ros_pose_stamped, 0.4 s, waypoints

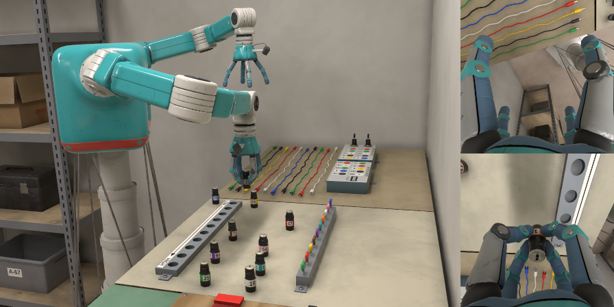R 387 -275 107, -1 -1 -100, -37 93 -1, 17, tips 0 -15 122, 15 0 122, 0 15 122, -15 0 122. L 459 108 341, 0 0 -100, 0 -100 0, 126, tips 0 73 123, 73 0 123, 0 -73 123, -73 0 123. Base. Camera 185 -1582 498, 12 97 -23, 99 -13 -5
right_pose: {position: {x: 0.3865, y: -0.2753, z: 0.1073}, orientation: {x: 0.190, y: -0.982, z: 0.006, w: 0.006}}
right_gripper: {position: 0.0166}
right_thumb: {thumb_x: 0.0000, thumb_y: -0.0152, thumb_z: 0.1215}
right_index: {index_x: 0.0151, index_y: 0.0000, index_z: 0.1217}
right_middle: {middle_x: 0.0000, middle_y: 0.0148, middle_z: 0.1217}
right_ring: {ring_x: -0.0147, ring_y: 0.0000, ring_z: 0.1217}
left_pose: {position: {x: 0.4590, y: 0.1077, z: 0.3413}, orientation: {x: -1.000, y: 0.000, z: 0.001, w: 0.000}}
left_gripper: {position: 0.1261}
left_thumb: {thumb_x: 0.0000, thumb_y: 0.0727, thumb_z: 0.1231}
left_index: {index_x: 0.0728, index_y: 0.0000, index_z: 0.1231}
left_middle: {middle_x: 0.0000, middle_y: -0.0728, middle_z: 0.1231}
left_ring: {ring_x: -0.0728, ring_y: 0.0000, ring_z: 0.1231}
base: {forward: 0.0000, left: 0.0000, turn_left: 0.000}

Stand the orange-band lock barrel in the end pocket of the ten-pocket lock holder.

right_pose: {position: {x: 0.3585, y: -0.2008, z: 0.0636}, orientation: {x: 0.164, y: -0.986, z: 0.006, w: 0.006}}
right_gripper: {position: 0.0026}
right_thumb: {thumb_x: 0.0000, thumb_y: -0.0072, thumb_z: 0.1175}
right_index: {index_x: 0.0001, index_y: 0.0000, index_z: 0.1138}
right_middle: {middle_x: 0.0000, middle_y: 0.0008, middle_z: 0.1147}
right_ring: {ring_x: 0.0002, ring_y: 0.0000, ring_z: 0.1137}
left_pose: {position: {x: 0.4586, y: 0.1083, z: 0.3409}, orientation: {x: -1.000, y: 0.000, z: 0.000, w: 0.000}}
base: {forward: 0.0000, left: 0.0001, turn_left: -0.001}
